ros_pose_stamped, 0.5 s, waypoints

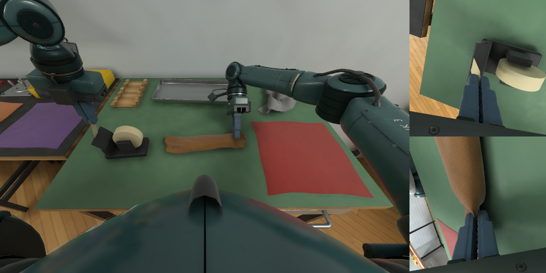R 437 -109 842, -73 0 -68, 68 6 -73, 4. L 384 294 968, -1 17 -98, 10 -98 -17, 1. Base. Head 0 50. Camera 106 0 1227, 64 0 -77, 0 -100 0
right_pose: {position: {x: 0.4375, y: -0.1086, z: 0.8415}, orientation: {x: -0.630, y: -0.666, z: 0.275, w: 0.291}}
right_gripper: {position: 0.0035}
left_pose: {position: {x: 0.3840, y: 0.2939, z: 0.9677}, orientation: {x: -0.995, y: -0.049, z: 0.002, w: 0.087}}
left_gripper: {position: 0.0014}
base: {forward: 0.0000, left: 0.0000, turn_left: 0.000}
head: {pan: 0.001, tilt: 0.872}

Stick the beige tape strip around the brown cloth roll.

right_pose: {position: {x: 0.4375, y: -0.1089, z: 0.8417}, orientation: {x: -0.629, y: -0.666, z: 0.275, w: 0.291}}
right_gripper: {position: 0.0007}
left_pose: {position: {x: 0.3841, y: 0.2901, z: 0.9757}, orientation: {x: -0.995, y: -0.049, z: 0.001, w: 0.091}}
left_gripper: {position: 0.0001}
base: {forward: -0.0001, left: 0.0000, turn_left: 0.000}
head: {pan: 0.003, tilt: 0.872}
